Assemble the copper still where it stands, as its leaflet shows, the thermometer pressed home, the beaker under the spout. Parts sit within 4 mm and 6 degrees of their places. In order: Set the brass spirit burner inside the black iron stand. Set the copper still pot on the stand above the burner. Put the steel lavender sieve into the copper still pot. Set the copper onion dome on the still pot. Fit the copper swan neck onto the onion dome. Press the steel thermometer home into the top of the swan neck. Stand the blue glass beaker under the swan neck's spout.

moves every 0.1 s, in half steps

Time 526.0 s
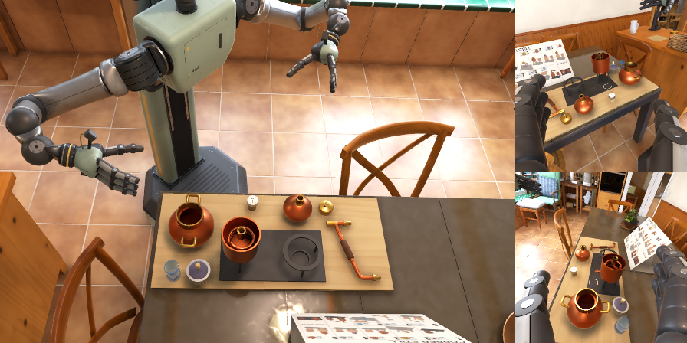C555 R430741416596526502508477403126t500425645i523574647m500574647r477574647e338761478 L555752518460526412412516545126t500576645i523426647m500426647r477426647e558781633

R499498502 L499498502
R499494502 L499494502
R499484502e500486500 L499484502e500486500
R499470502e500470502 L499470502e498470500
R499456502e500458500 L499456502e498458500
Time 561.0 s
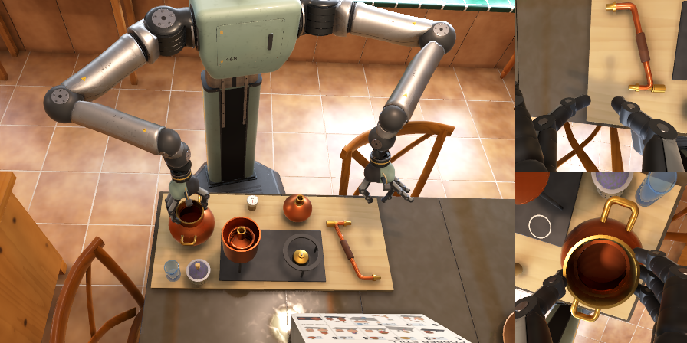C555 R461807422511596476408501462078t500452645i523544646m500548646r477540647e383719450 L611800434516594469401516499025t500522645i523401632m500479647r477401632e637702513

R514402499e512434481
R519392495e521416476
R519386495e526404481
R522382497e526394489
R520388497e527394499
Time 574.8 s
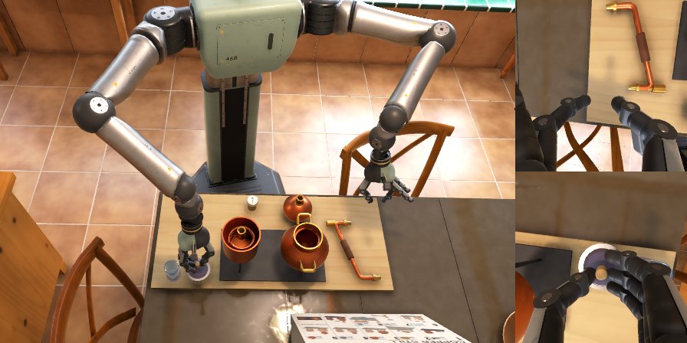C555 R470817383508595469402501479010t500486645i523513646m500514643r477513647e409707432 L611800434516594469401516499025t500522645i523401632m500479647r477401632e637701513

R507438496500496500500
R515418492500492500500
R522406490500490500500e510450499
R526398487500488502500e515444500
R530396486500486502500e519444501
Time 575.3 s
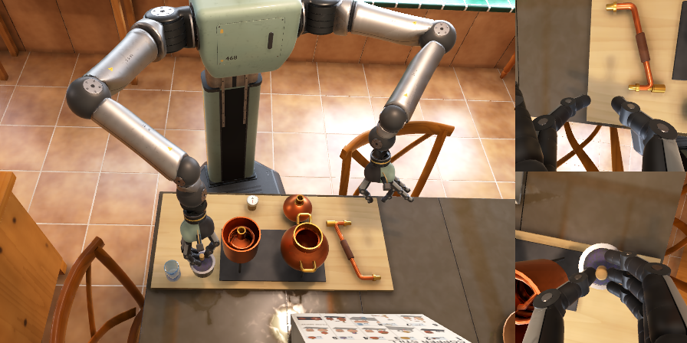C555 R475794380510595469404501471010t500486645i523513646m500514643r477513647e409695433 L611800434516594469401516499025t500522645i523401632m500479647r477401632e637701512

R531394484500486502500
R531394484502486500500
R532398486502486500500
R534404489500488500500
R547422498500488500500
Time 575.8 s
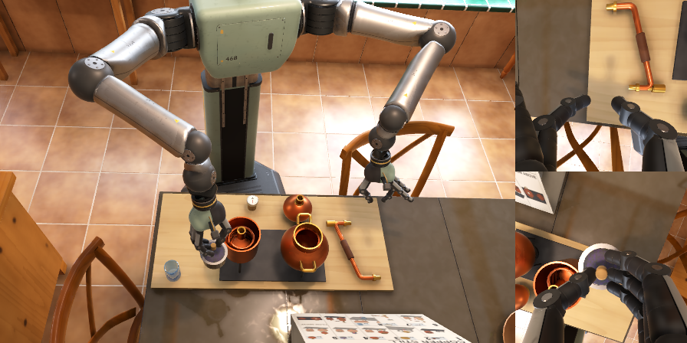C555 R485767376514595471409501459010t500486645i523513646m500514643r477513647e413681435 L611800434516594469401516499025t500522645i523401632m500479647r477401632e637701513

R560446510500486502500
R580470521500486502500
R593490532500486500500
R599504539500486500500e573494488
R599506541500486498500
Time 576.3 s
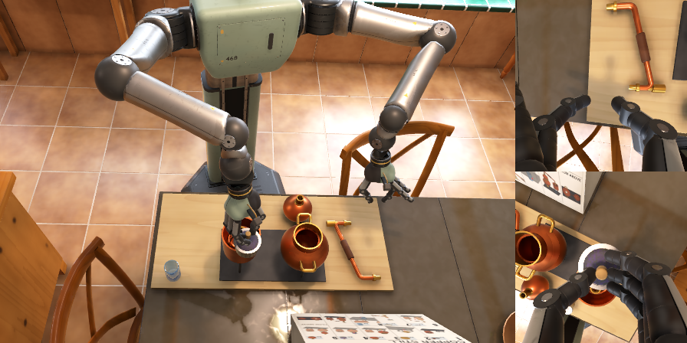C555 R509763383517595474415500447010t500486645i523513646m500514644r477513647e429677432 L611800434516594469401516499025t500522645i523401632m500479647r477401632e637701513

R597506540500486498500
R597506540498486500500
R599506541498486499500
R599506539500486498500
R594506538500486498500
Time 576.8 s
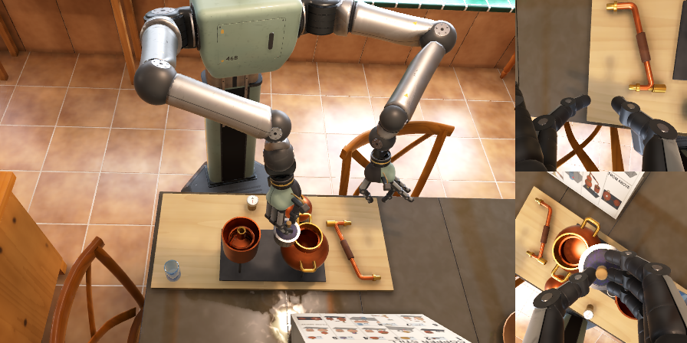C555 R537765393521595476423501436010t500486645i523513646m500514644r477513647e450678432 L611800434516594469401516499025t500522645i523401632m500479647r477401632e637701513

R590508537500486498500
R569512530498490499500
R549514523498494499500
R526514514500496500500
R508512506
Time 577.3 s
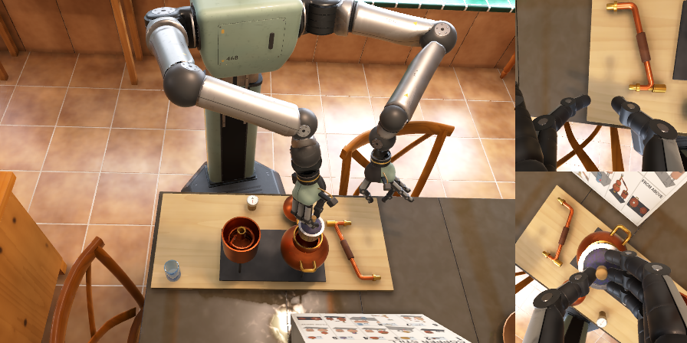C555 R552769399523595477428500431010t500486645i523513646m500514644r477513647e465681434 L611800434516594469401516499025t500522645i523401632m500479647r477401632e637701512

hold
hold
hold
hold
hold
hold
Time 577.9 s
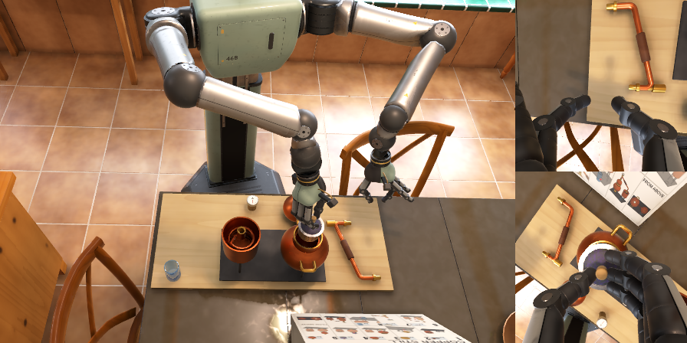C555 R552770399523595477428500431010t500486645i523513646m500514644r477513647e466681433 L611800434516594469401516499025t500522645i523401632m500479647r477401632e637701512

hold
R494496501
hold
hold
hold
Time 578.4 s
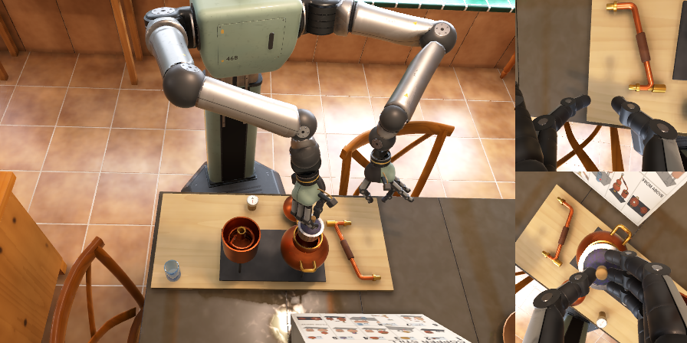C555 R551769399523595477428500431010t500486645i523513646m500514644r477513647e465681433 L611800434516594469401516499025t500522645i523401632m500479647r477401632e637701512

R499502502
R499508502498500499500
R500522502
R498534500
R499546502
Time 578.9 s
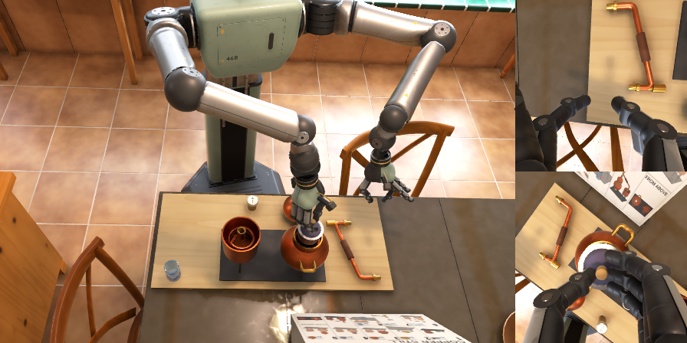C555 R552775399523594476428500431010t500486645i523513646m500514644r477513647e466684433 L611800434516594469401516499025t500522645i523401632m500479647r477401632e637701512

R499552502
R499554502
R497548503
R497540503
R497530503
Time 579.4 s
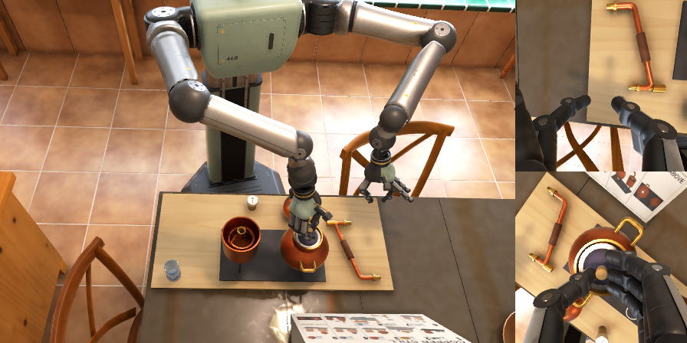C555 R552789399523594476428500431010t500486645i523513646m500514644r477513647e468692431 L611800434516594469401516499025t500522645i523401632m500479647r477401632e637701512

R497518503
R499510502
hold
hold
hold
Li500496497r500496497
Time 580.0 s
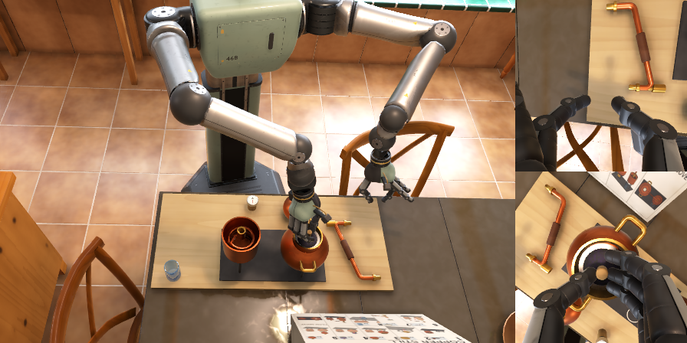C555 R552791399523594476428500431010t500487645i523513646m500514644r477513647e468694431 L611800434516594469401516499025t500522645i523401632m500479647r477401632e637701512

Lt500508503i500500499m500493502r500500499
Lt500525505i500509506m500478504r500509506
Lt500539504i500520513m500460503r500520513
Lt500543498i500523513m500459498r500523513
Lm500472496
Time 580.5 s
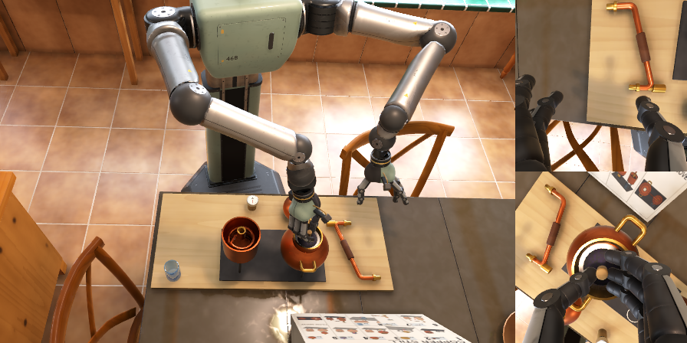C555 R552791399523594476428500431010t500487645i523513646m500514644r477513647e468694431 L611800434516594469401516499105t500561649i523420644m500438650r477420644e637701512

Lt500519495m500483495
Lt500512496i500504502m500491498r500504502
hold
Rt500499500m500493498 L494498501t500501499i500503501m500502500r500503501
R496498501m500498499 L484500504t500496499i500506500m500505500r500506500
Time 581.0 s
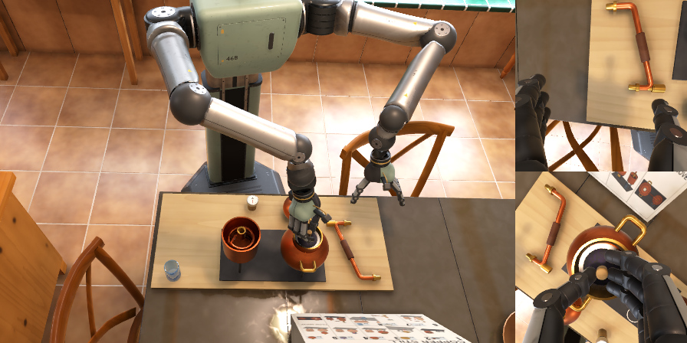C555 R552791399523594476428500431011t500486645i523513646m500514644r477513647e468694431 L610800434516594469401516499126t500574645i523427647m500429647r477427647e637701512

R497494503m500501500 L471502507500502502500i500505500r500505500
R497492503i500501500r500501500 L446506514501502504500t500497500i500502500m500501500r500502500
R497486503t500500499i500502500m500501500r500502500 L422510518500502506500t500493502i500503501m500503501r500503501
R493476504t500499500m500501500 L406512520500504506500t500501500i500501500m500501500r500501500
R486468503t500497500i500504500m500503500r500504500 L398514522500504508500t500497501i500502500m500502500r500502500e477506450
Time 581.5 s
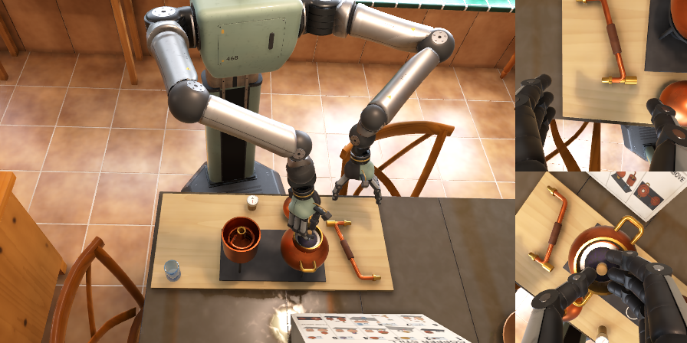C555 R552787400523594476428500431014t500485645i523515646m500516644r477515647e467692431 L592803438510594469401511501118t500568646i523433647m500433647r477433647e635703506

R469462500t500492500i500507500m500508501r500507500 L397514524498504509500t500490502i500505501m500505501r500505501e474504447
R449460492499500502500t500489500i500510500m500513502r500510500 L395514524498504509500t500499500i500499500m500499500r500499500
R428466483499500504500t500489500i500509500m500513502r500510500 L392514523500502508500t500503498
R410476477499500504500 L394514523500502508500t500506498i500498499m500498499r500498499
R398482472497502505500m500503501r500503500 L402514521500504508500i500499499
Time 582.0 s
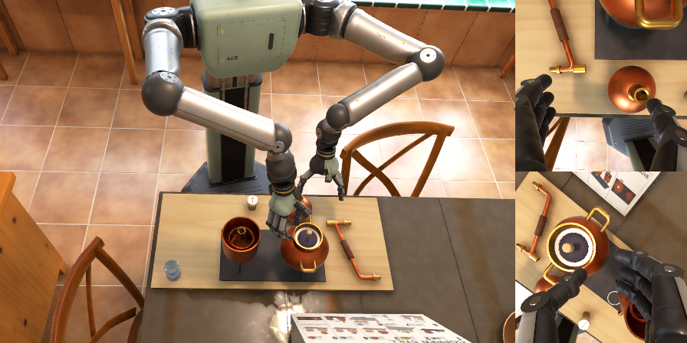C555 R534779395521594475428497431041t500473645i523526646m500531646r477527647e453685430 L564807444502595468400504504118t500568645i523433647m500433647r477433647e625706490

R398486472498502507500e430480499 L416512519500504506500
R398486472498500507500i500501500m500499500e431480503 L438508516499502504500
R399488474498500507500m500498500 L461504510499502504500
R396494479498502507500m500497500 L481502505
R397502485498502507500m500497500
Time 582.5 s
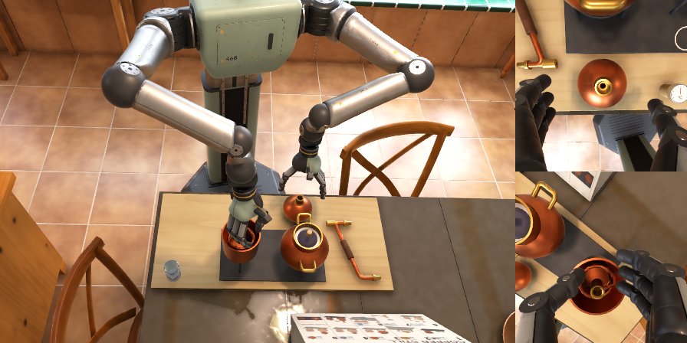C555 R506777388515595472427491432040t500471645i523527646m500529646r477527647e432681431 L552810447498595468400500506119t500569645i523432647m500433647r477433647e618709482

R400516494498502507500
R402528504
R402534510497500505500
R402538512498500507500
R401540515498502507500e438518518
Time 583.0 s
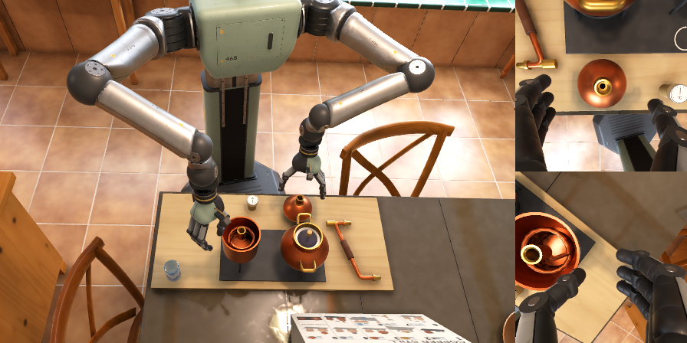C555 R479786389510595470427486433039t500471645i523527646m500527646r477527647e412684435 L551810446498595468400500506119t500569645i523432647m500433647r477433647e618709482

R403540514498502507500e433530521
R403540514498500507500e430544524
R403542514500500506500
R410536512497502505500
R422532511497502505500
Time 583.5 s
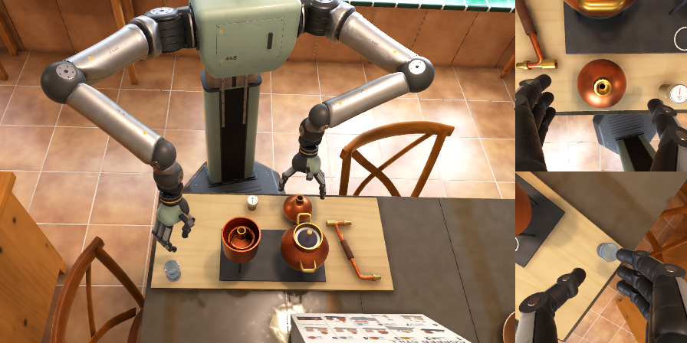C555 R453797392504594467427481434039t500471645i523527646m500527646r477527647e393692443 L551809446498595468400500506119t500569645i523432647m500433647r477433647e618709482

R442522508e459532525
R465514507e471530518
R484506504500500502500
hold
hold
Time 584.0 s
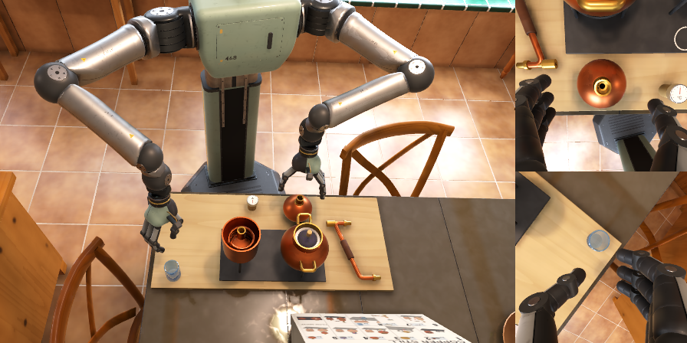C555 R446800393503594467428479434039t500471645i523527646m500527646r477527647e386697447 L551810446498595468400500506119t500569645i523432647m500433647r477433647e618709482

hold
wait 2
R503498503
hold
R503498503
hold
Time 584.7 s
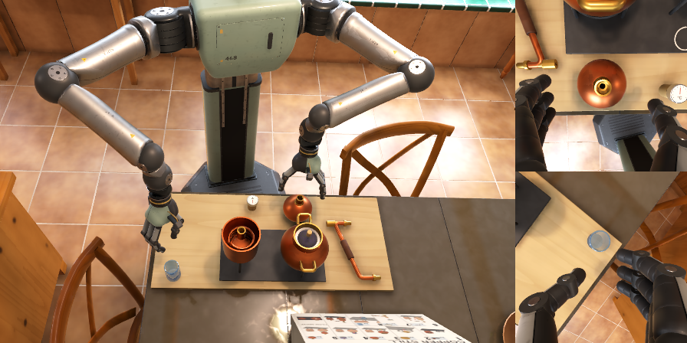C555 R447800393503594467428479434039t500471645i523527646m500527646r477527647e386697447 L551810446498595468400500506119t500569645i523432647m500433647r477433647e618709482

hold
hold
L500508502
L500520500
L499538496
L499554494
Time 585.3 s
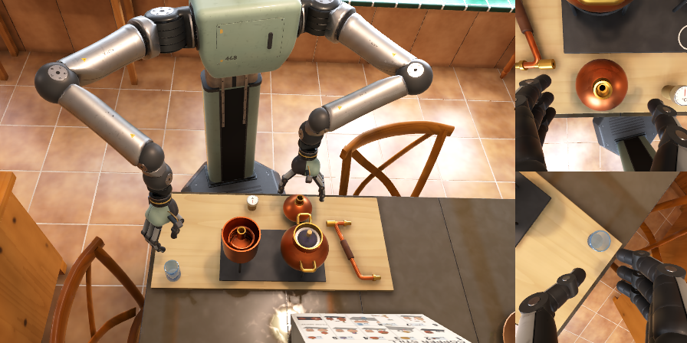C555 R447800393503594467428479434039t500471645i523527646m500527646r477527647e386697447 L551814446498595468400500506119t500569645i523432647m500433647r477433647e618712482

L498566492
L498566492500498500500
L499558494e488532493
L499546496
L501530498
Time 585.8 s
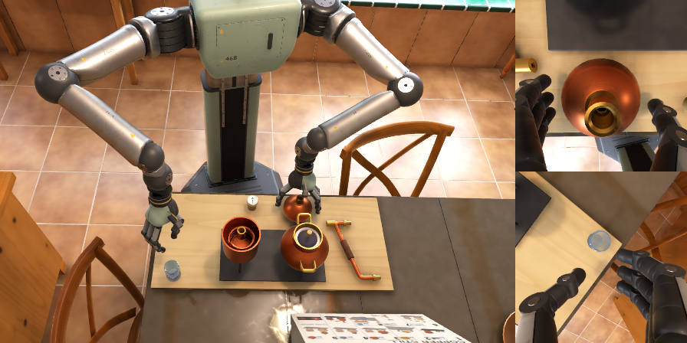C555 R447800393503594467428479434039t500471645i523527646m500527646r477527647e386697447 L551831443499595468400501505119t500569645i523432647m500433647r477433647e614722480

L500518500
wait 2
L500498502
hold
Lt500497500i500502500m500501500r500502500
Lt500494500i500505500m500505500r500505500
Li500505500
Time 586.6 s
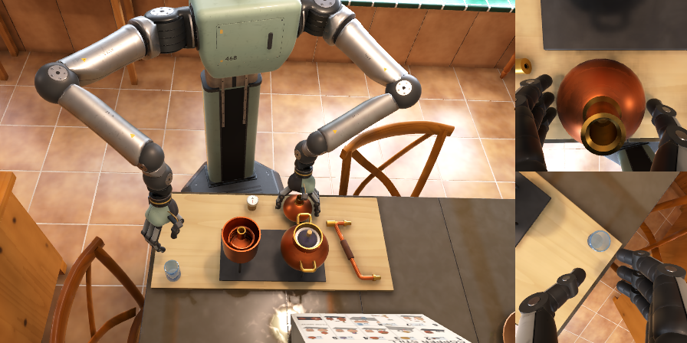C555 R447800393503594467428479434039t500471645i523527646m500527646r477527647e386697447 L551833443499595468400500505114t500566645i523435647m500435647r477435647e614724480

Li500505500m500504500r500505500
Lt500498500i500505500m500504500r500504500
Li500505500m500504500r500504500
Lt500498500i500505500m500504500r500505500
Lt500497500i500505500m500504500r500505500
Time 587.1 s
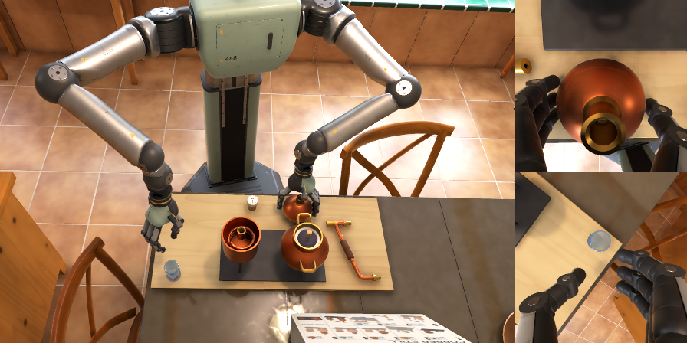C555 R447800393503594467428479434039t500471645i523527646m500527646r477527647e386697447 L551833443499595468400500505102t500562645i523443647m500442647r477443647e614724480

Lt500496500i500505500m500504500r500505500
Lt500496500i500505500m500504500r500505500
Lt500496500i500505500m500499500r500505500
Lt500501500i500505500m500499500r500505500
Li500501500r500505500
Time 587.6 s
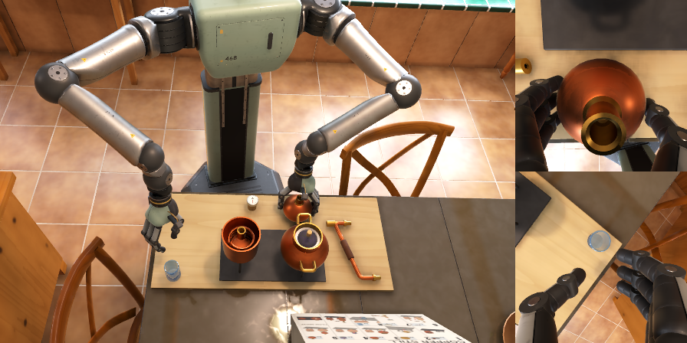C555 R447800393503594467428479434039t500471645i523527646m500527646r477527647e386697447 L551833443499595468400500505100t500560645i523448646m500443647r477451647e614724480

Lr500505500
Lr500505500
Lt500491500i500504500m500503500r500502500
Lt500479500i500510500m500509501r500507500
Lt500468498i500515500m500515501r500513499
Lt500468498i500517500m500516501r500516499
L500490502t500468498i500520500m500518501r500518499
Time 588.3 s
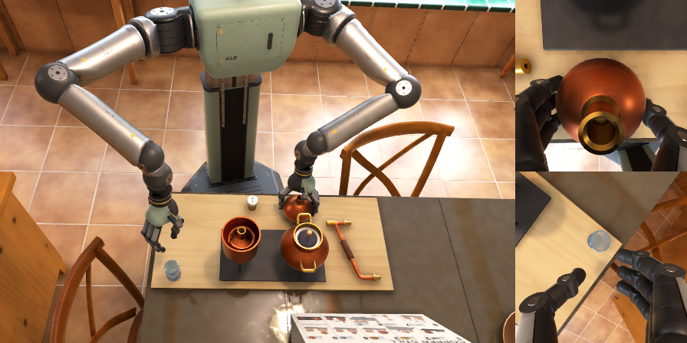C555 R447800393503594467428479434039t500471645i523527646m500527646r477527647e386697447 L551833443499595468400500505093t500556645i523449646m500444647r477452646e614724480

L500478502
L502456500t500468497i500520499m500517500
L501434498i500519499
L500414494
L502400491
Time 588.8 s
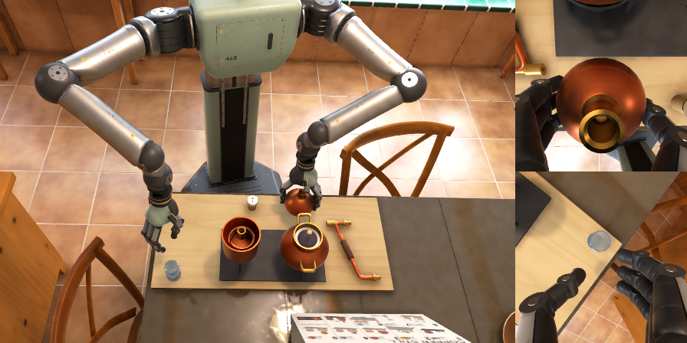C555 R447800393503594467428479434039t500471645i523527646m500527646r477527647e386697447 L551820442499595468400500505093t500556645i523449647m500445647r477453647e616716480

L501392489
L501388487500498500500e500424498
L502390483e496422501
L502392475
L502410460
